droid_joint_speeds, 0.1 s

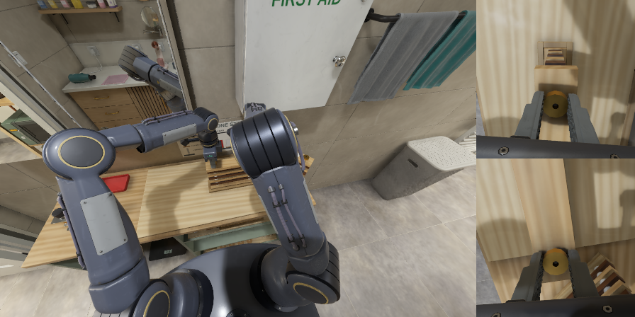R joints -50 49 -65 90 25 65 80, 499 -168 205, 0 0 -100, 100 -8 0, 27. L joints -9 48 32 80 -42 75 -43, 498 3 204, 0 0 -100, 100 -8 0, 25. Torso joints 513. Base. Camera 49 -15 743, 63 -13 -76, -20 -98 0

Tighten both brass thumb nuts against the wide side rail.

[-0.08, 0.16, -0.24, 0.01, 0.24, 0.08, 0.81, 1.00, 0.07, 0.03, 0.13, 0.01, -0.11, 0.04, -0.82, 1.00, 0.001, 0.000, 0.000, 0.00]
